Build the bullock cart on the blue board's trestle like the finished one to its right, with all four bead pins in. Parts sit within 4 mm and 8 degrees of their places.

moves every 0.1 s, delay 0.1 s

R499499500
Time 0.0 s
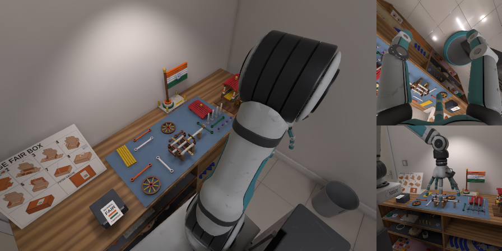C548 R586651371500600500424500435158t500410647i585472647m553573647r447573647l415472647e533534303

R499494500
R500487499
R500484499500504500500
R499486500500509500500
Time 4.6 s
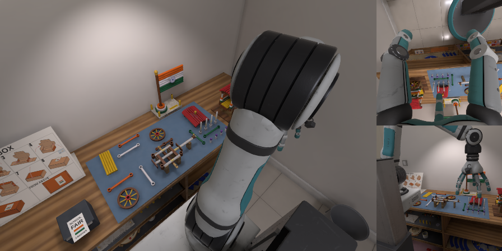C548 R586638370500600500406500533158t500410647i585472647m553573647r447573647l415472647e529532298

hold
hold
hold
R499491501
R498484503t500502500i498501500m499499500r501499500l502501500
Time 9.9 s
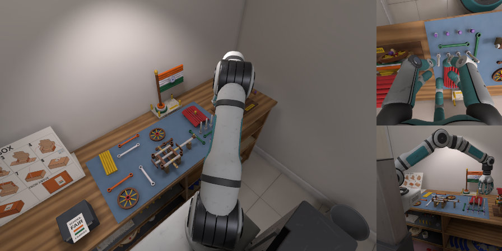C548 R547674448500600499406500533035t500477647i523493647m516522647r484522647l478493647e530572356

R493508512t500505500i495502500m497496500r503496500l505501500
R494510510t500504500i496501500m497496500r503496500
R495514508i497501500m497496500r503496500
R496518506t500507497i491503496m494492496r506492496l509503496
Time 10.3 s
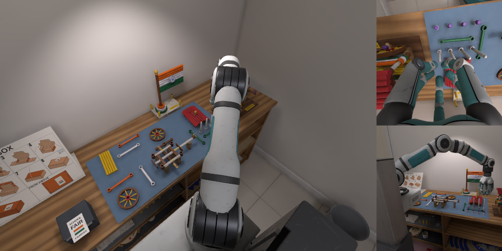C548 R544679453500600499406500533025t500481647i519494647m513518647r487518647l482494647e529577359

R498518503t500501500i499500500m498498500r502498500l501500500
R500515500t500499501
R500508499t500497501
hold
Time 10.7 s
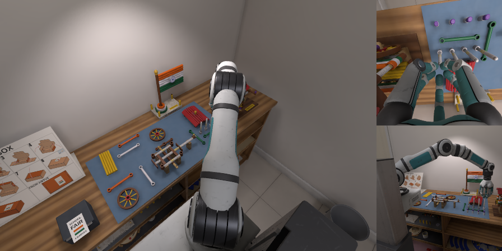C548 R543686454500600499406500533019t500483647i516495646m510515647r490515647l484494646e529583362

R500499498l499500500
hold
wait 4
R500497498
R499497497
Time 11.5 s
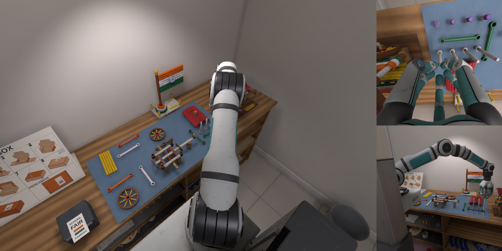C548 R543687454500600500406500533020t500482646i517494647m510515647r490515647l483494647e529583362

hold
hold
R500499499
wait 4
R501508497
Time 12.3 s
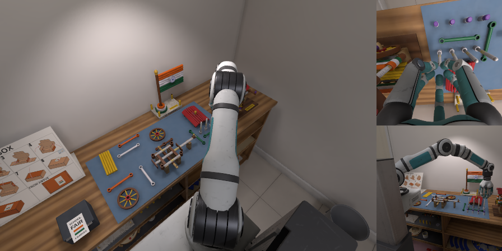C548 R543686454500600500406500533020t500482646i517494647m510515647r490515647l483494647e529583362

R501518496
R501521497
R500517498t500501500i498501500m499498500r501498500l501501500
R500509498t500505500i495502500m497495500r503495500l505502500
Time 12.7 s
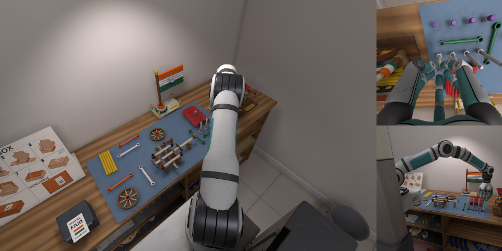C548 R544693453500600500406500533020t500482646i517494647m510515647r490515647l483494647e529586363

R500503498
R500500499t500505500i495502500m497495500r503495500l505502500
R500500499t500505500i494502499m496495499r504495499l505502499
Rt500505500i494502499m496495499r504495499l505502499
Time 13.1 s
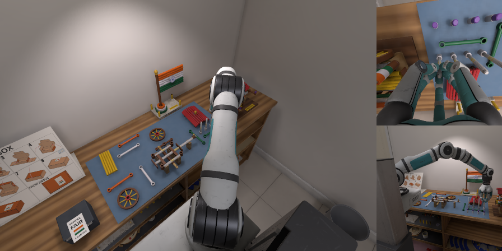C548 R544696453500600500406500533009t500488647i512496647m507510647r493510647l488496647e530587363

Rt500500499i497501500m499498499r501499499l506502500
Rt500504497i494502496m496494496r504494496l505501497
Rt500508495i489503493m493490493r507490493l510503493
Rt500511494i485505490m490487490r509487490l514504490
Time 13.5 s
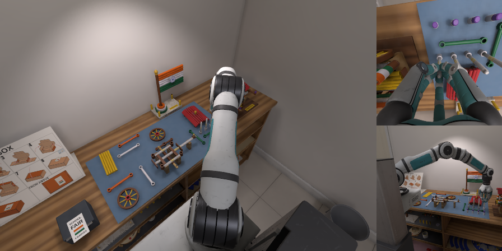C548 R544696453500600500406500533007t500488647i511497648m507509648r493509647l490497648e530587363

hold
R500494498m491488491r509488491
R500485498
R500476499l513505491
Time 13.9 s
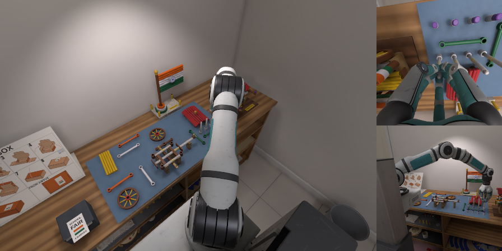C548 R544695453500600500406500533005t500489646i510497647m506508647r494508647l490497647e530586363

R500470499
R498463498
R496457496500499500500
R492456492
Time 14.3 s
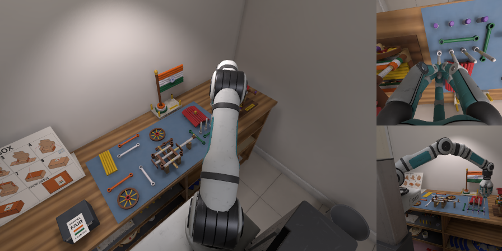C548 R543681453500600500405500533005t500489646i510497647m506508647r494508647l490497646e529577359

R485462486500498500500
R476471479500497500500
R468481473500496500500
R464489469500496500500
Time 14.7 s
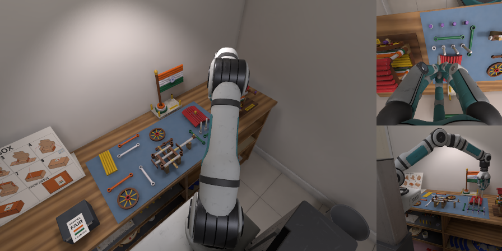C548 R537667448500600500405500530005t500489646i510497647m506508647r494508647l490497646e525567353

R461495466500496500500
R460498465499495500500
R460499465499495501500
R460499465500496501500
